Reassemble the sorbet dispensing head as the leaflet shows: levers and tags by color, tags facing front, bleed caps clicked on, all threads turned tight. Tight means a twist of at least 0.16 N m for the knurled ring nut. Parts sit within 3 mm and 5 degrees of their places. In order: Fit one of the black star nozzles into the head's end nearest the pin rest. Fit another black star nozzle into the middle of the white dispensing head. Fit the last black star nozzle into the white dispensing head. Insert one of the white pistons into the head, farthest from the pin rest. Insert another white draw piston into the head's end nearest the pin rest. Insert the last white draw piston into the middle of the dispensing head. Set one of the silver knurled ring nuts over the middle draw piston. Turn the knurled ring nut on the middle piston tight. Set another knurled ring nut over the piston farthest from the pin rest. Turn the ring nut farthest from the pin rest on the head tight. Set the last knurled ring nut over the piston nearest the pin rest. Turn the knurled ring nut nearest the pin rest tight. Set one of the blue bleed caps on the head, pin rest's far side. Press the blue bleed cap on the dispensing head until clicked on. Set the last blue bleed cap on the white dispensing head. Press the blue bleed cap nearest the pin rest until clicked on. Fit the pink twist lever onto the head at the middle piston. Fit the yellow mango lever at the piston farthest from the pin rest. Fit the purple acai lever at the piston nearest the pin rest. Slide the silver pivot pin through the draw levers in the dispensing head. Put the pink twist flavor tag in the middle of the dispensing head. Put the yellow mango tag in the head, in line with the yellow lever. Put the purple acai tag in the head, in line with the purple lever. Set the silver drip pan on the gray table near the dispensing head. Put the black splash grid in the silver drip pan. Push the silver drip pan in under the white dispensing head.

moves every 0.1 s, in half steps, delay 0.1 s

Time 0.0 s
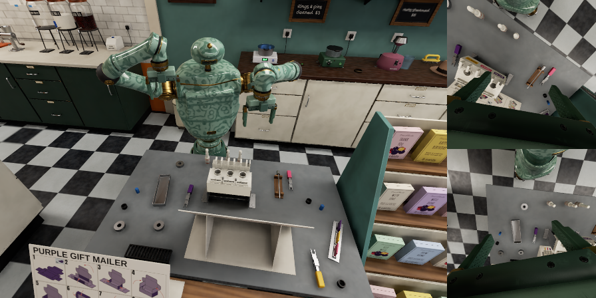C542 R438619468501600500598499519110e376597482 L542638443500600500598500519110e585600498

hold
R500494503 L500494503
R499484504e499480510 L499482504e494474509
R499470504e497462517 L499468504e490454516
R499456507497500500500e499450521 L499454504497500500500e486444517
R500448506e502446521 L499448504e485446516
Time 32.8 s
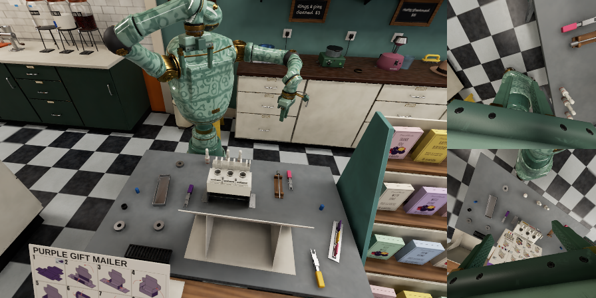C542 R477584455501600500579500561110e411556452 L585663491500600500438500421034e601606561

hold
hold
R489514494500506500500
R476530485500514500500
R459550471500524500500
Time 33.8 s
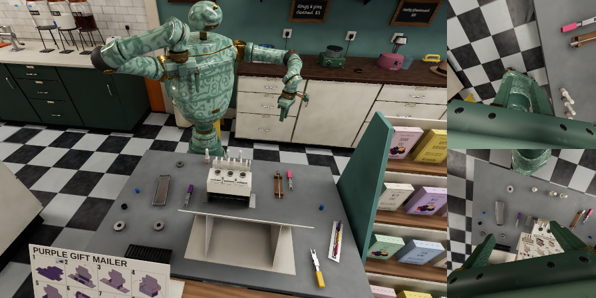C542 R462605443501600500595499532103e395571449 L585663491500600500438500421034e601606561

R439578457500536500500
R439578457500536500491
R439576457499536501500
R440576455499536501491
R440576455499536501500
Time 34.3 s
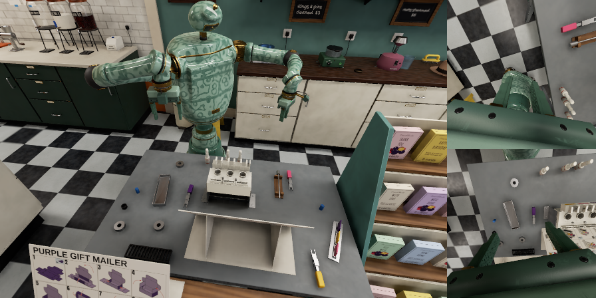C542 R445626431500600500600500499078e381589452 L585663491500600500438500421034e601606561

R440578455500536500493
R439578457499536499500
R439576457497534500492
R440576455499534501500
R442578454499536501494
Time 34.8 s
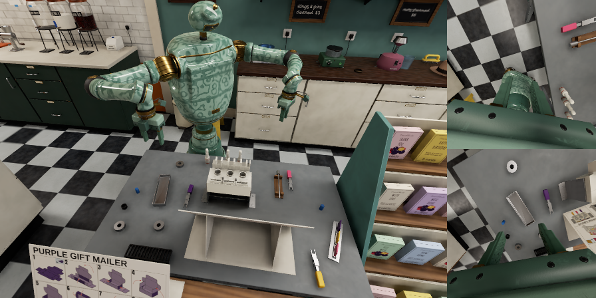C542 R429648420500600500594500466063e371603460 L585662491500600500438500421034e601606561

R442578454500536500500
R440578455499536499494
R440578455497536500500
R442576454499536501500
R443576452500536500500
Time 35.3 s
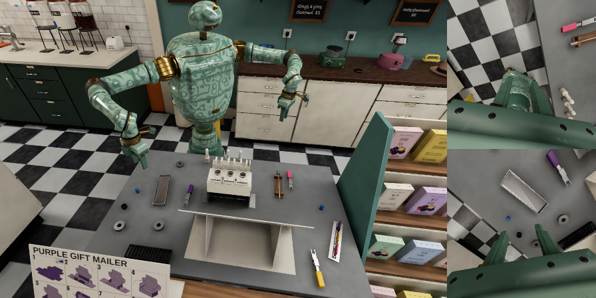C542 R413669408500600500578500437051e368607464 L585662491500600500438500421034e601606561

R443578452499536499500
R442578454497536500500
R443576455497536500500
R445576454497534500500e539498460
R449572455497532500500e542514460 Le500502500
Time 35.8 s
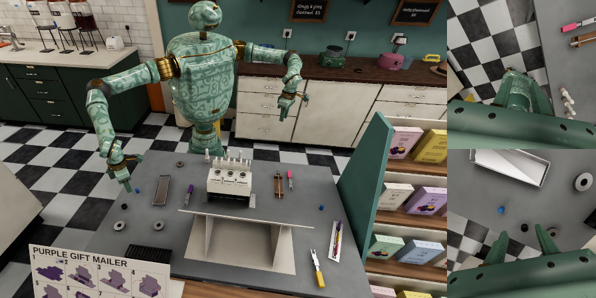C542 R397691396500600501553501415051e373605458 L585662491500600500438500421034e601606561

R460558463499526499500e539524466
R474542475499520499500e532518476
R489520486
hold
hold
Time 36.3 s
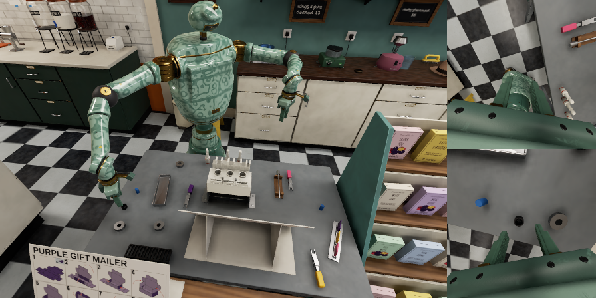C542 R388702390500600500537500407051e382609450 L585663491500600500438500421034e601606561

hold
hold
hold
R499524504
R496550510
R496558510
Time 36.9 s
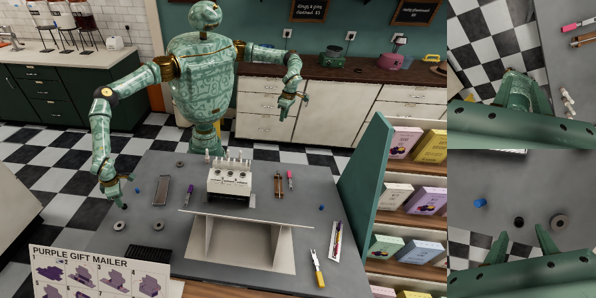C542 R388705390500600500537500407051e382609450 L585663491500600500438500421034e601606561

R496550507
R499542504
R500536503
R499520501
R500506500
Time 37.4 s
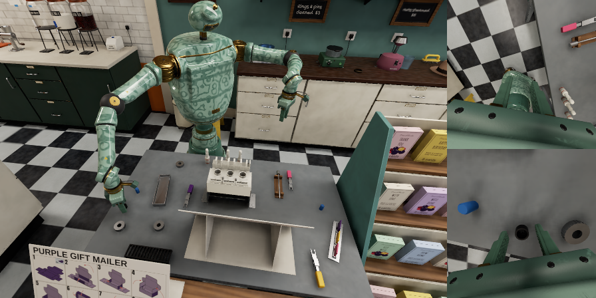C542 R387717391499600500537500407051e388616447 L585663491500600500438500421034e601606561

hold
hold
hold
R500494500501502499500
R501490501
hold
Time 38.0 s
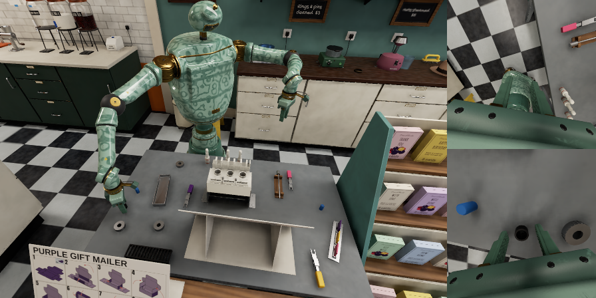C542 R387717391500600500536500407051e388616447 L585663491500600500438500421034e601606561

hold
hold
R500500500499500499469
hold
hold
hold
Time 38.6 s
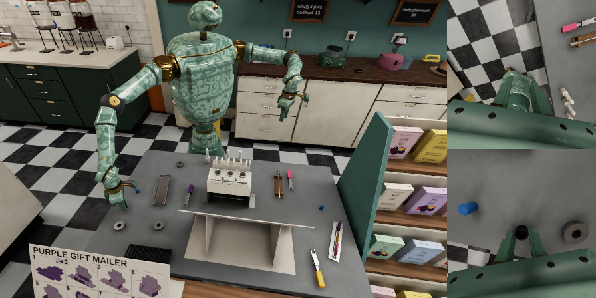C542 R387716391501600500536500407025e387616447 L585663491500600500438500421034e601606561

R501494501500498500500
R504488501500498500495
R521476504500494500500
R545464508500488500500
R567456512501482501500
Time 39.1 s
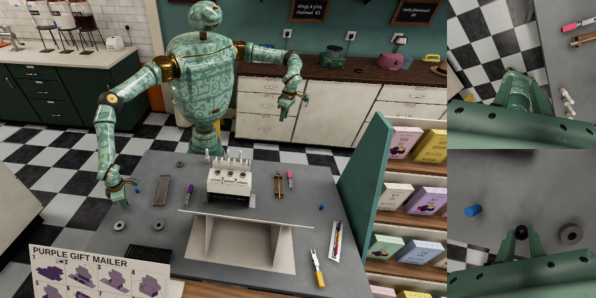C542 R391713392501600500539499408024e386614448 L585663491500600500438500421034e601606561

R584454515501476501500
R592454518500474500500
R595454518500474500500
R595454518500474500500
R595454518501474499500e520484483
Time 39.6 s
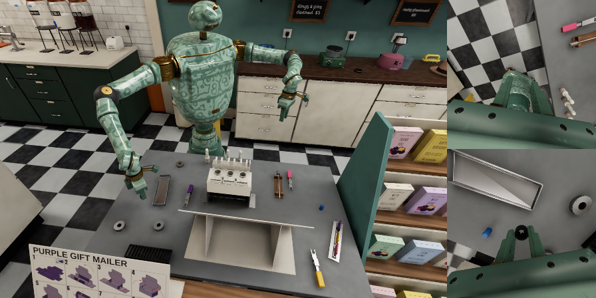C542 R414701396500600500559500419024e384608449 L585663491500600500438500421034e601606561

R595454518501474499500e527478481
R595454518500474500500e532480479
R595456518500474500500e538484476
R595456518500474500500
R595454518501474499500
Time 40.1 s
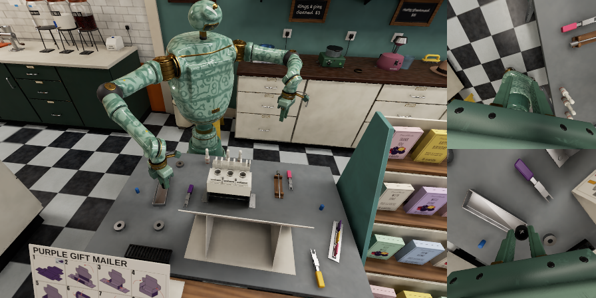C542 R440689400500600500577500436024e391603444 L585663491500600500438500421034e601606561

R595454518501474499500
R595454518500474500500
R595454518500474500500
R595458518500474500500
R598460518500474500500
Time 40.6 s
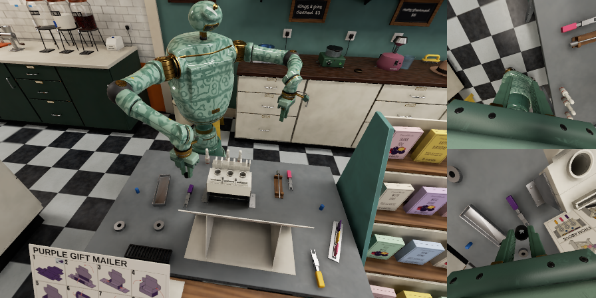C542 R465677405500600500590500456024e405598437 L585663491500600500438500421034e601606561

R599470519500474500500
R601482521501472499500
R595496518501474499500
R582506516500478500500
R558510512499484499500
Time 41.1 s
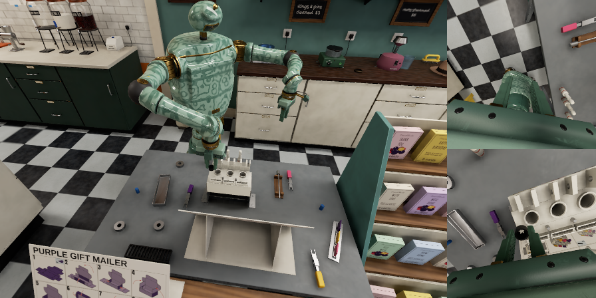C542 R491672409500600501598501479024e426595434 L585663491500600500438500421034e601606561

R530514507499490499500
R510510501
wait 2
R499500501
hold
R496500501
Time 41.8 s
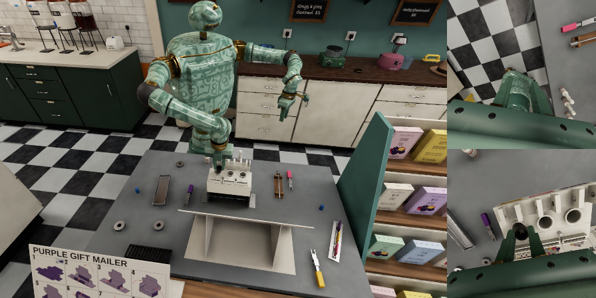C542 R498675410500600500599500485024e434597433 L585663491500600500438500421034e601606561

R490502501
R487506501
R493510501
R497516500
R500520500
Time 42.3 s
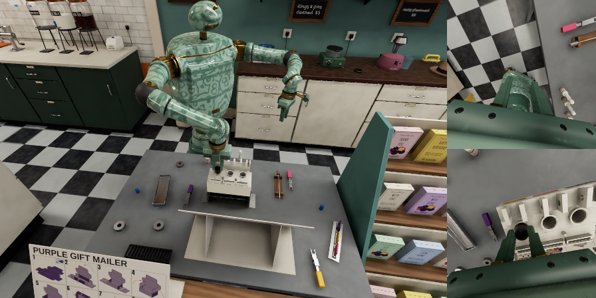C542 R496676410500600500599500485024e432598433 L585663491500600500438500421034e601606561

R500516500
hold
hold
hold
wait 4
R499498501500500500510
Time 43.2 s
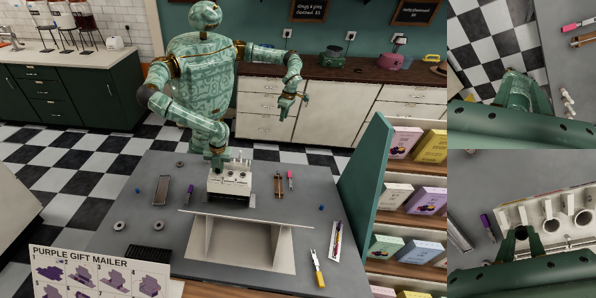C542 R496679410500600500599500485024e433599433 L585663491500600500438500421034e601606561

hold
hold
hold
hold
hold
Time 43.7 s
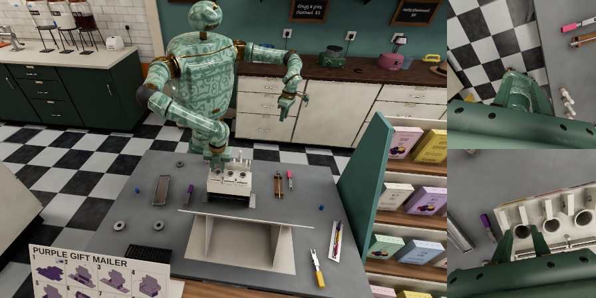C542 R496679410500600500599500485034e433599433 L585663491500600500438500421034e601606561

R499492501
R499478501
R500458503
R499440507
R493438524
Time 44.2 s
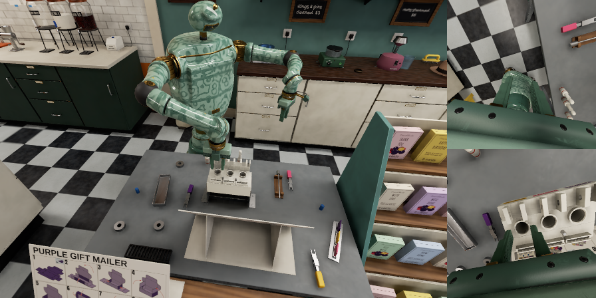C542 R496673411500600500599500485034e432597433 L585663491500600500438500421034e601606561

R485454550
R478474574500500500504e462474504
R474492595
R471510603500500500504
R471530603
